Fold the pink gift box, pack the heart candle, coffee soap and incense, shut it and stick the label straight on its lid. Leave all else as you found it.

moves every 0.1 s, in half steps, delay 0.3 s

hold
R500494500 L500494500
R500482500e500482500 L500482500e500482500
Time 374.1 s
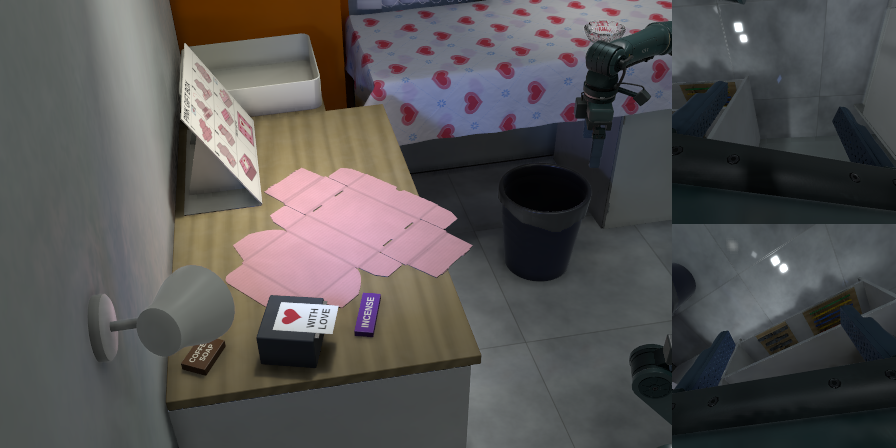C537 R619730611500600499485499401110e677688657 L613743448500600499486499401110e664695395

R500468500e500466500 L500468500e500464500
R500466500e500462500 L500466500e500462500
R500478500e500474500 L500478500e500476500
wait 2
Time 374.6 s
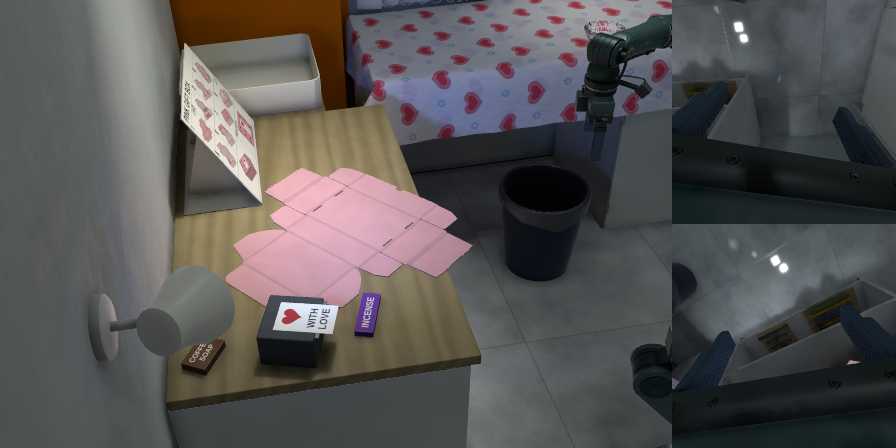C537 R619724611500600499485499401110e677682656 L613737448500600499486499401110e664689395

hold
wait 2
B500499500
B501497501
B502495503
B503493505
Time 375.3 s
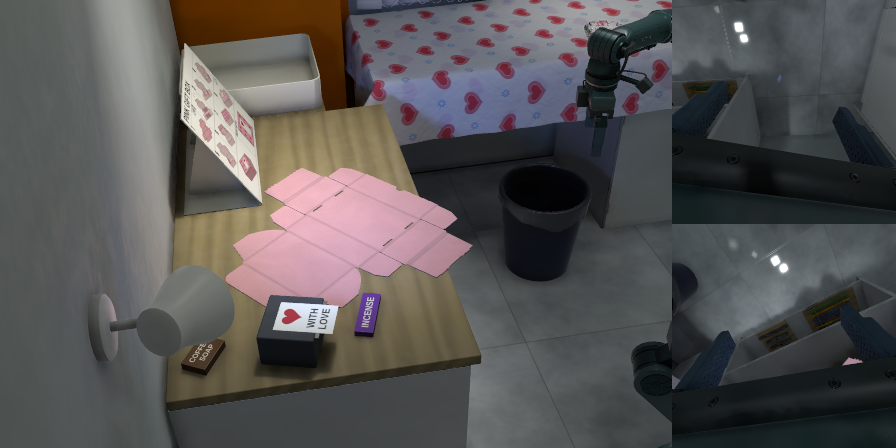C537 R619723611500600499485499401110e677681657 L613736448500600499486499401110e664688395

B504491506
B505489506
B505487507
B506485509
B507483511
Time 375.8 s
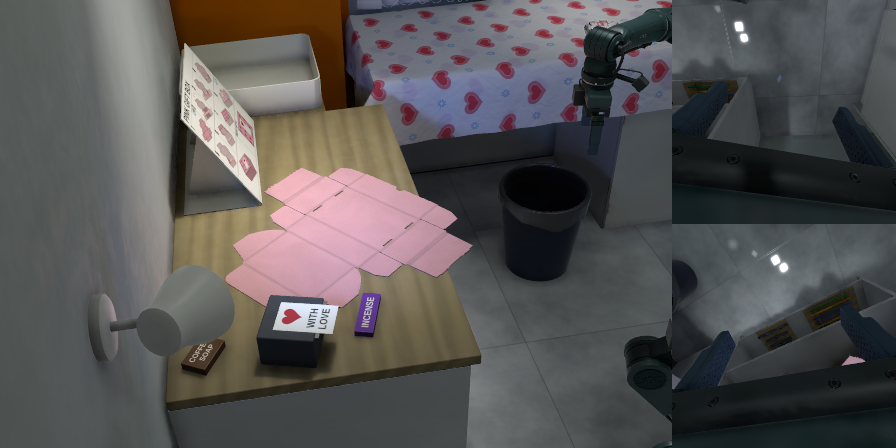C537 R616723614500600499486499401110e673681661 L613736451500600499487499401110e666688399

B508481512
B509479512
B509477513
B510475514
B511474516
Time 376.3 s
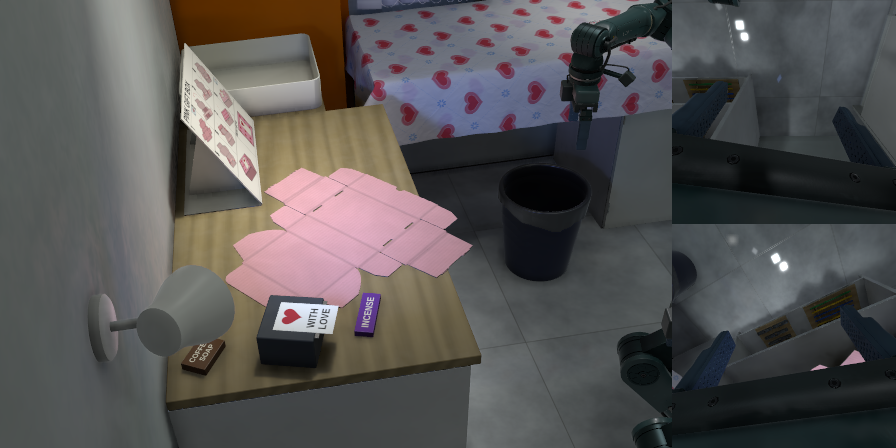C537 R611723620500600499490499401110e665681670 L614736457500600499491499400110e668688408

B512472517
B512470518
B513469518
B513468519
L500500500 B514467520
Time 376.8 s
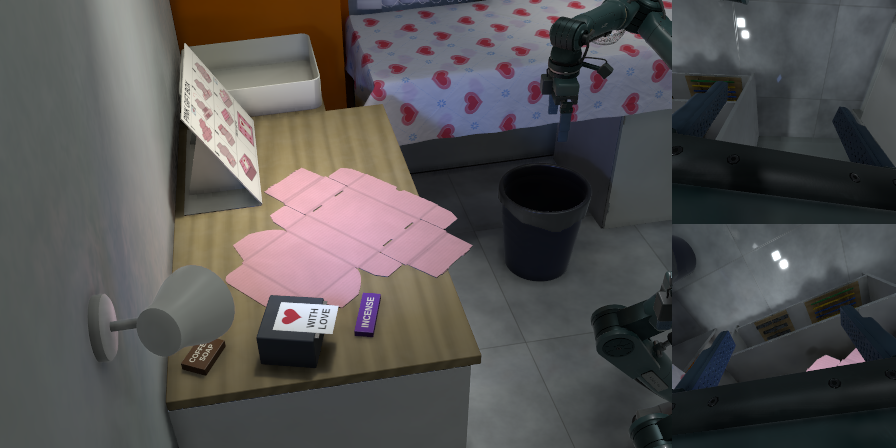C537 R601723630500600499496499400110e653681683 L614736467500600499497499400110e671688421

B514466520
B515464521
B516463522
B516462522
B516462522
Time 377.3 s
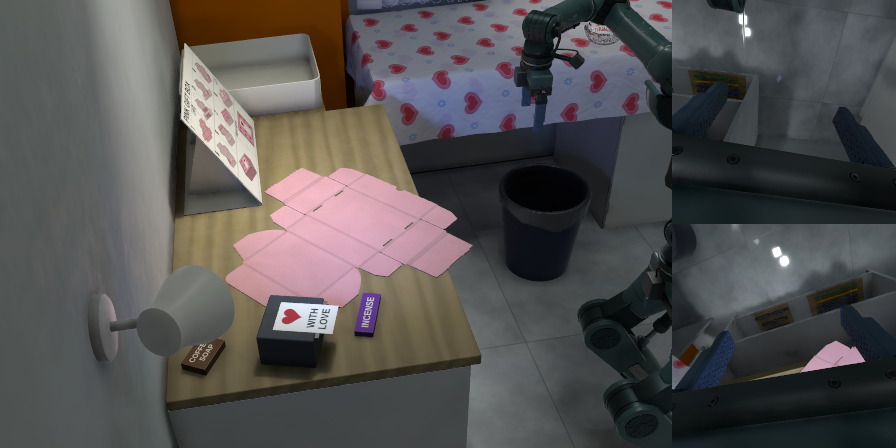C537 R589723641500600499503499400110e636681698 L613736480500600499504499400110e674688439

B516462523
B517461524
B517460524
B517460524
B517460524
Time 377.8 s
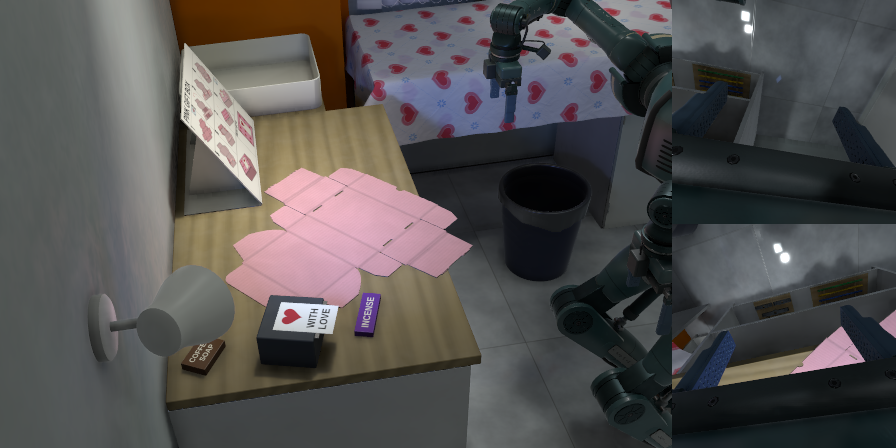C537 R573723653500600499512499401110e615681714 L611736495500600499513499401110e675688459

B517460524
B517460523
B517460523
B516460524
B516460524
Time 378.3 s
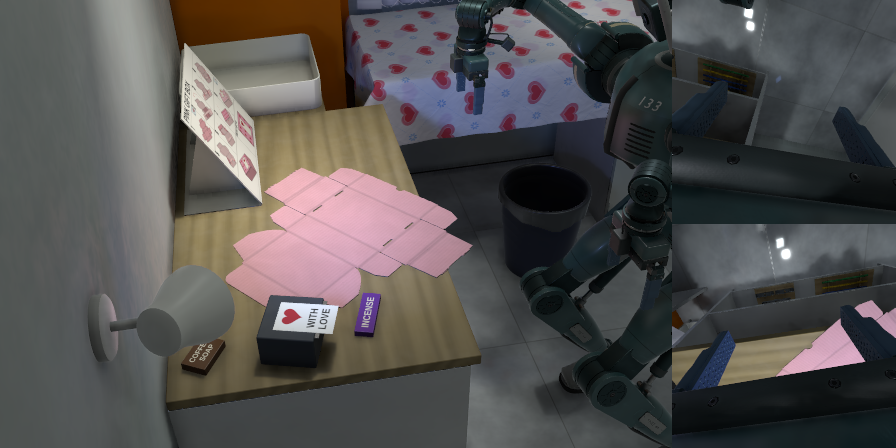C537 R555723664500600499521499402110e591681729 L608736510500600499522499402110e675688480

B516461523
B516462522
B516463522
B516464522
B515464521
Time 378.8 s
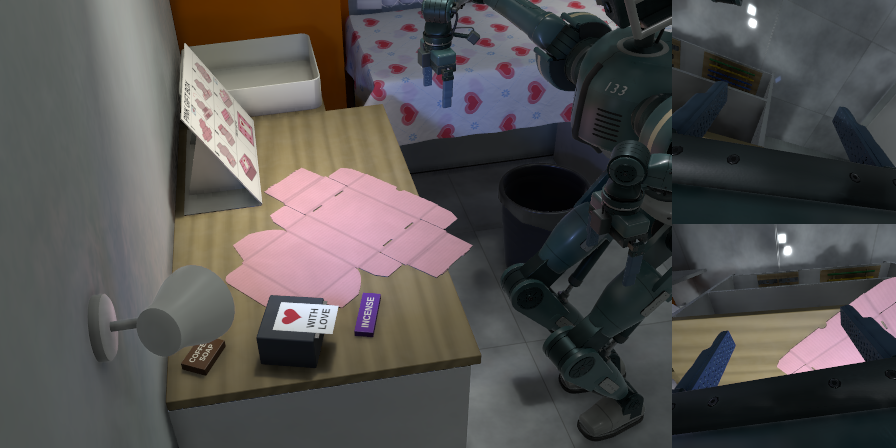C537 R538723674500600499529499404110e568681741 L603736525500600499530499405110e673688501

B515465521
B514467520
B513468519
B513469518
B512470517
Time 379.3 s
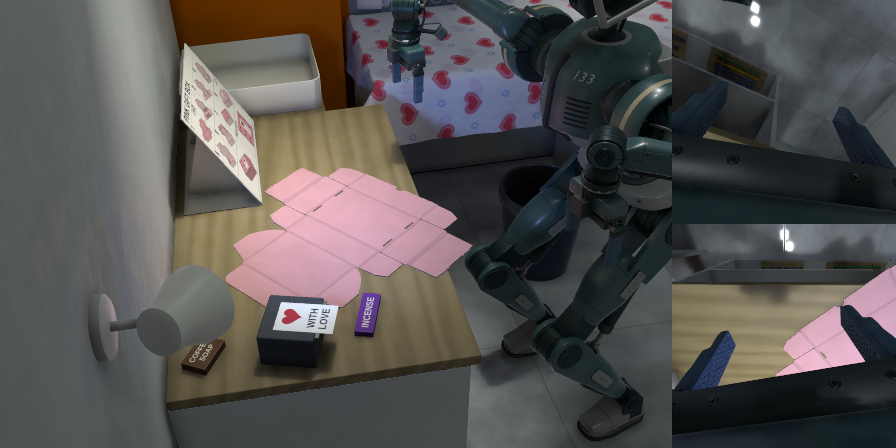C537 R520723681500600499537499407110e545681750 L598736538500600499538499407110e669688519

B512472517
B511474516
B510475515
B509477513
B509479512
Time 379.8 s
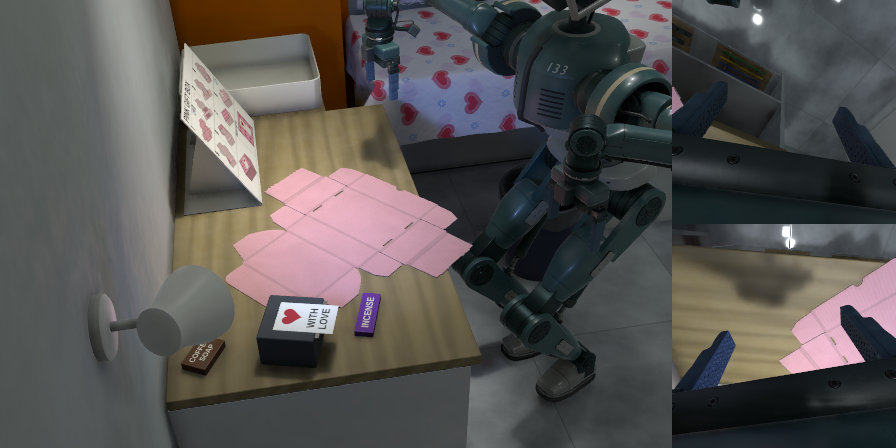C537 R506723685500600499543499410110e526681756 L593736548500600499544499410110e665688534

B508481512
B507483511
B506484509
B506486507
B505489507
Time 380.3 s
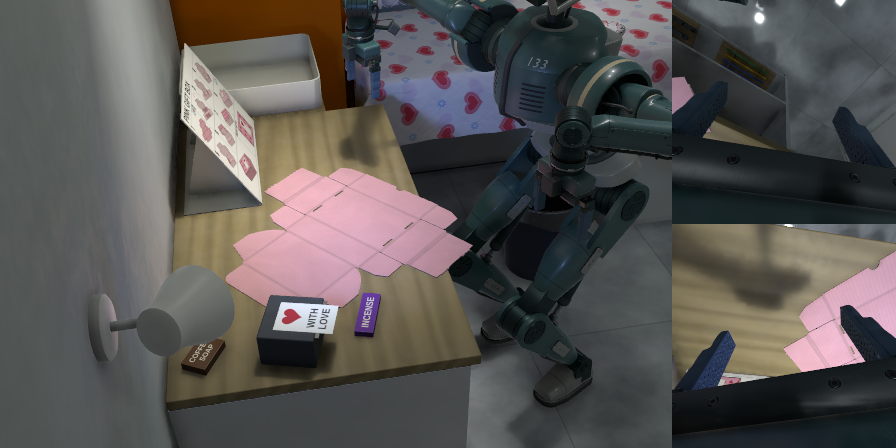C537 R496723688500600499547499412110e515681759 L589736555501600500548499412110e662688543

B504491506
B503493504
B502495503
hold
hold
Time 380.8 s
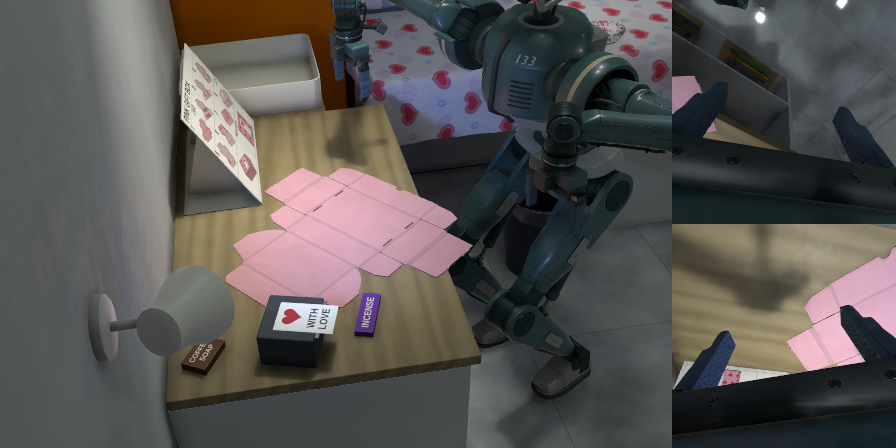C537 R489723689500600499550499413110e506681761 L586736559501600500551499414110e660688549

hold
hold
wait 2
L497502499501496502500
L493504500505488504500e501514497
L489508502508482504500e498526494
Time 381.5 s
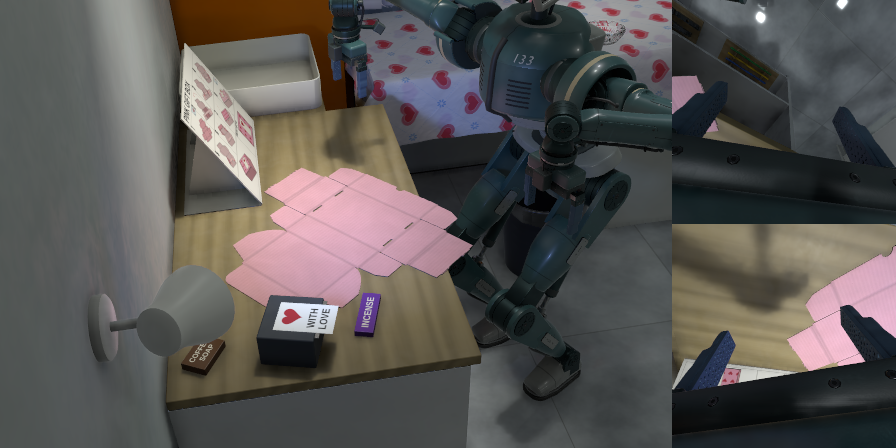C537 R488723689500600499550499414110e505681761 L586736559501600500551499414110e660688550

L485510503511478505500e497532492
L481512503513474506500e492536491
L473514506514468507500e488542489
L466514510516466506500e481544486
L461514514519464504500e475550483
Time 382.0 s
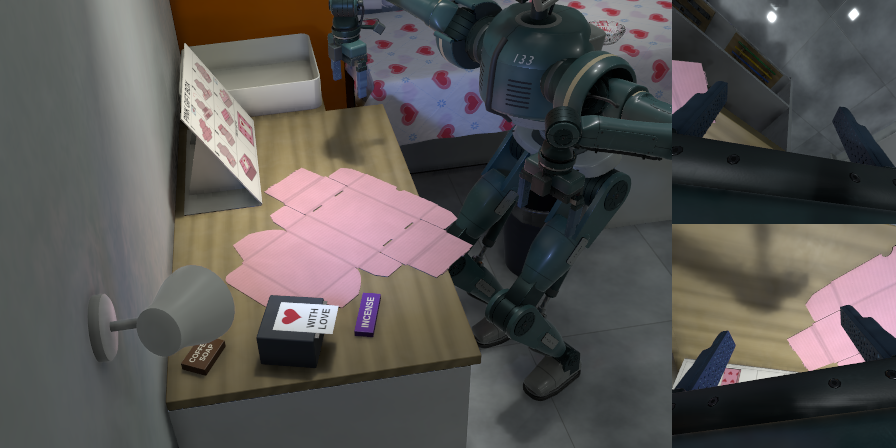C537 R488723690500600499550499414110e505681761 L583738560496600507565508424110e659694548

Re500500500 L454516518520464501500e463546484
L447516521519464499500e452542482
L441510527519464497500e445538482
L440510533518466495500e438530483
L437506535514468493500e430524484
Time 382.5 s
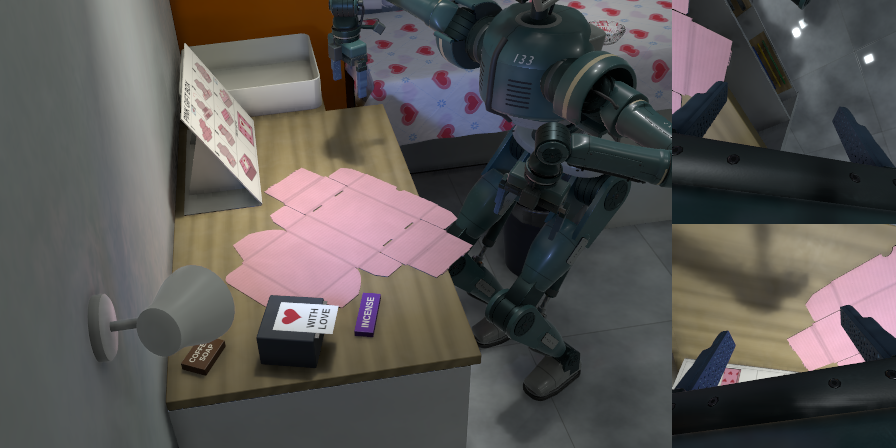C537 R488723689500600499550499414110e505681761 L571742564488597521585521452110e650707544

L435504536511468488500e422512484
L436502538507468486500e419496487
L441498537502470484500e421488490
L447496535497472485500e422476494
L451494530493472486500e427468498
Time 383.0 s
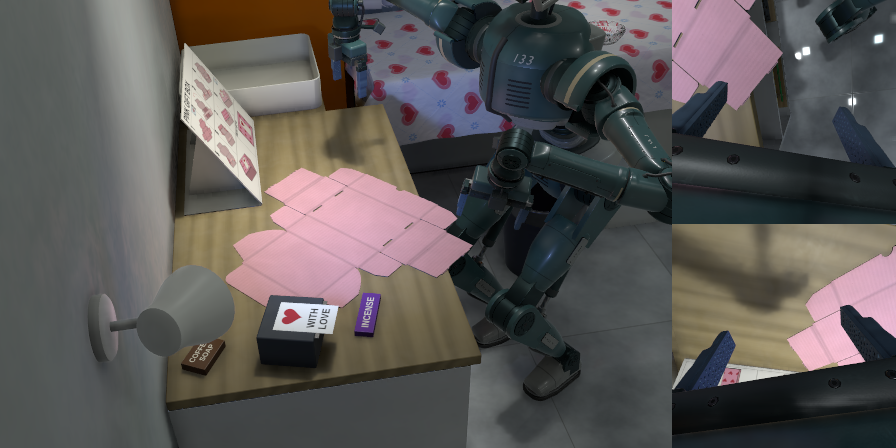C537 R488723689500600499550499414110e505681761 L554744573489595529597516483110e630712540

L454494525488472486500e427462503
L460494519487474487500e434456505
Re499502498 L466494513483476489500e443456509
L472492509483476492500e450458512
L476492504484478494500e460458512
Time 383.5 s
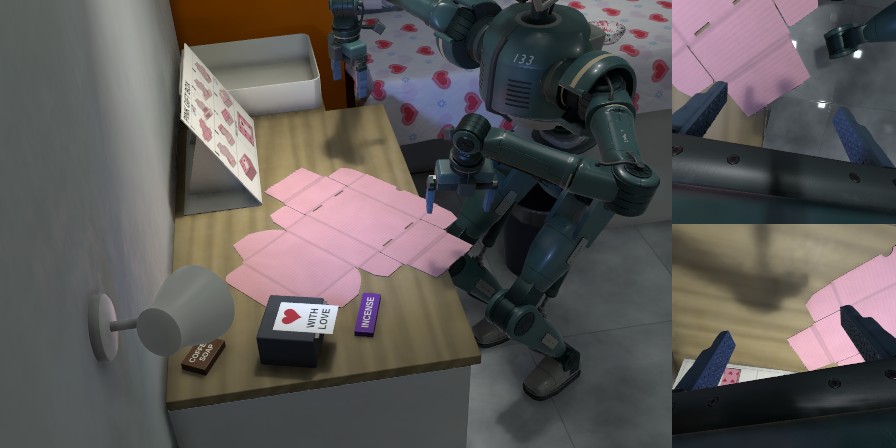C537 R488723690500600499550499413110e505681761 L540743580496598519600502509110e610703539

L481492501485482496500e467462512
L486494500486484497500e476466511
L489494498489488498500e486474507
L493496497494492499500e487488506
hold
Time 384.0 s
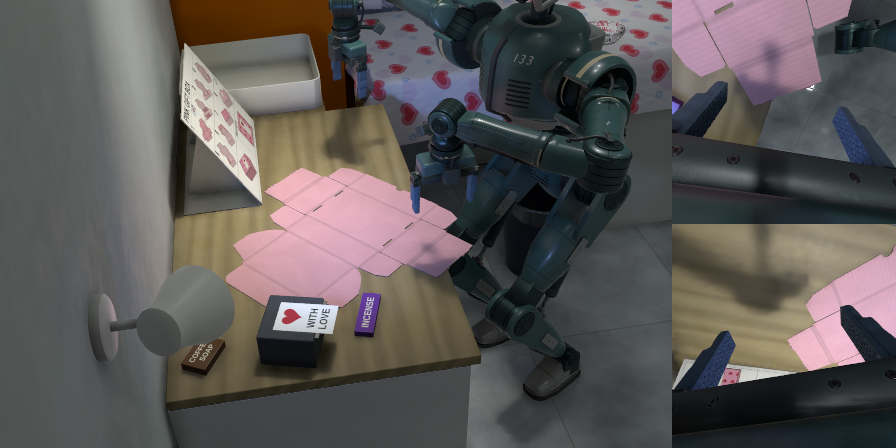C537 R488723690500600499550499413110e505681761 L534741581500600503596500528110e599692542

hold
hold
hold
R485508481499528498460 L491504508500480500460
R470516462499554496460 L482510517500458500460
R460520454499566496460 L476514518499450498460
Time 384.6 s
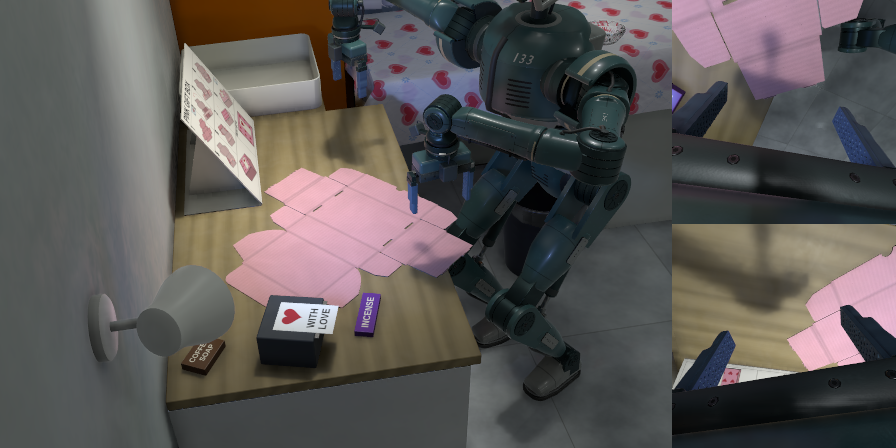C537 R488723689500600499550499414110e505681761 L533740581500600500595500531110e598690543

R461520452499568498460e479480454 L478512517501450497460
R462520453499568498460e481480453 L480510520502450499460e476494511
R461518452498570497460e479488454 L479512519500448500460
R461522452498570497460e479492454 L477512520500448500464
R461524452498568497460e481494453 L479514519500450500500
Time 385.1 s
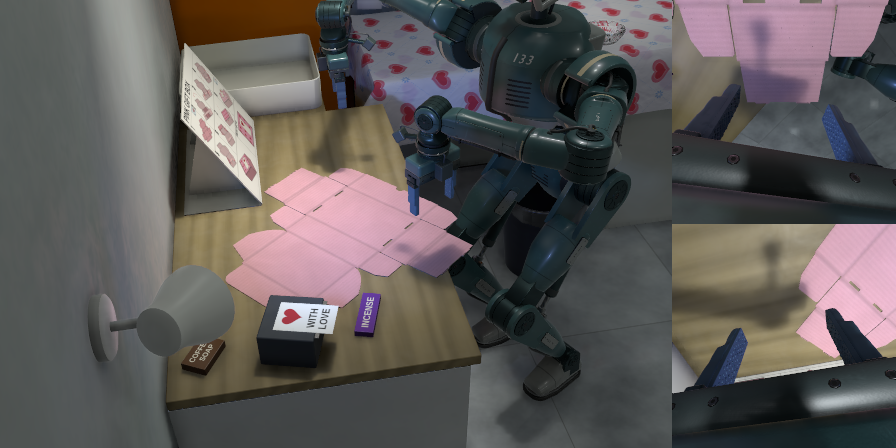C537 R480727679503600498501498400073e499677750 L528743585501600500576499565077e591690545

R461526452498568497460e483494453 L479514519500450500500
R459528453496570498460 L479516519502450499500
R459532453497570499467 L479518519502450499500
R461534452497568499500 L479520519500450500500
R461536452494568499500 L479522519499448498500
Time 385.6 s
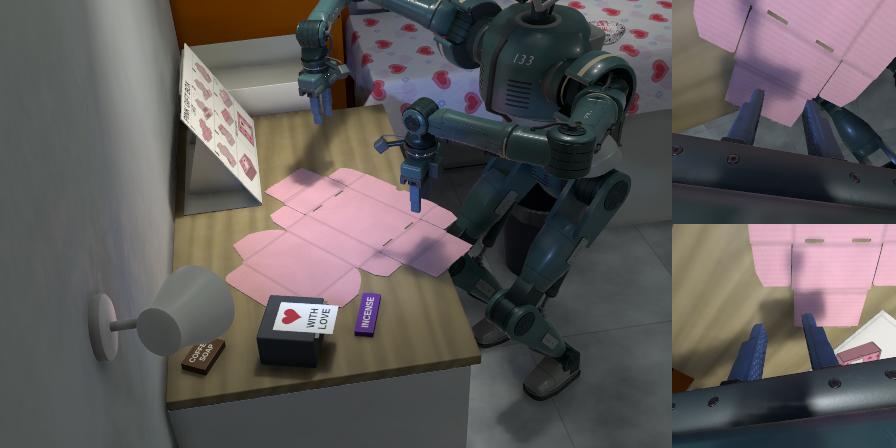C537 R469734666505600494439498420028e494675737 L522746590500600500537500593036e584690549

R459538453494570499500 L477522520501448497500
R459542453496570501500e490508449 L477524520500450500500
R459544453496568501500e491510446 L479526519500450500500
R458546451494568502500e492514445 L479526519502450499500
R456548452494568502500 L477528520502450499500
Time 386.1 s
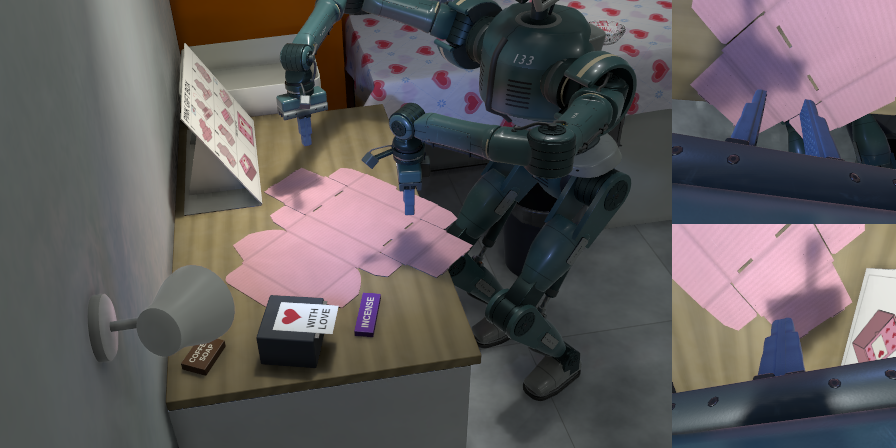C537 R458744652502599489403499474000e490678723 L516752595501600500490500600036e577692553

R457548454494570502500 L479530519499450498500
R459546453494568502500 L479528519499450498500
R460546454495564503500 L479526519500450500500
R465540461497558502500 L481524515500454500500
R480524477497536502500 L489514509500472500500
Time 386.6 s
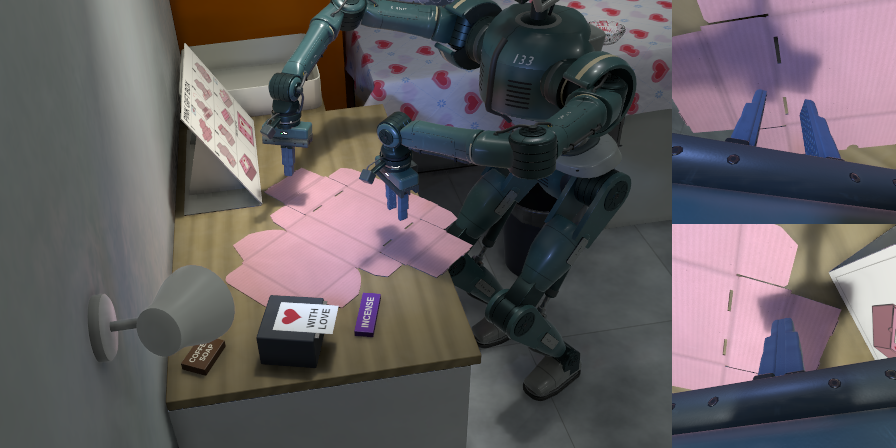C537 R447756639494599486407499538000e488684706 L510760600501600500446501584036e570695558

R493508493498512501500 L496506505
hold
hold
R496510501 L499526498
R491520504 L496550498
